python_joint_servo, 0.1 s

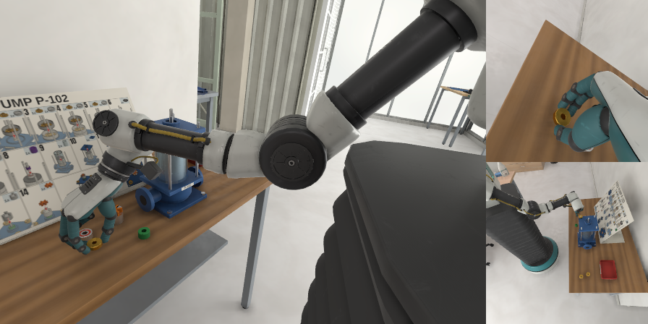R joints 31 1 62 33 -73 -61, 556 -145 45, -1 1 -100, 55 84 0, 20, tips 15 29 124, 24 64 126, 6 62 125, -11 43 56, -22 41 51. Torso joints 426. Base. Camera 218 204 435, 15 -90 -42, -97 -21 10
arm.servo_j([0.540, 0.013, 1.081, 0.573, -1.282, -1.067])
arm.gripper.move(0.020)
arm.move_thumb(0.015, 0.029, 0.124)
arm.move_index(0.024, 0.064, 0.126)
arm.move_middle(0.006, 0.062, 0.125)
arm.move_ring(-0.011, 0.043, 0.056)
arm.move_little(-0.022, 0.041, 0.051)
torso.move(0.426)
base.move(0.000, 0.000, 0.000)

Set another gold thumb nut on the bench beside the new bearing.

arm.servo_j([0.553, 0.008, 0.985, 0.588, -1.211, -1.122])
arm.gripper.move(0.005)
arm.move_thumb(0.017, 0.042, 0.120)
arm.move_index(0.022, 0.055, 0.123)
arm.move_middle(0.006, 0.059, 0.124)
arm.move_ring(-0.010, 0.043, 0.056)
arm.move_little(-0.021, 0.041, 0.051)
